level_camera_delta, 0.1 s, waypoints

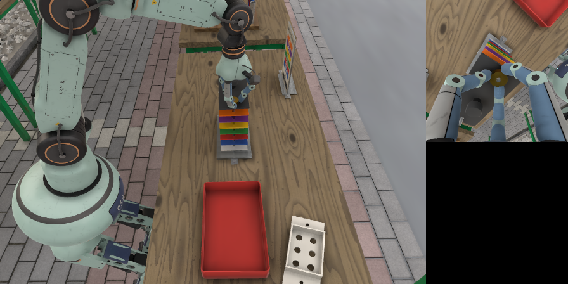R 31 582 708, 0 100 0, -100 0 -8, 24, tips 0 -18 146, 24 2 147, -12 12 145. Base. Camera 823, -4 73 68, 100 5 0

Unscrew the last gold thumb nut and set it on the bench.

R499500497499498500484t499509495i484492492m514497493 B500500499
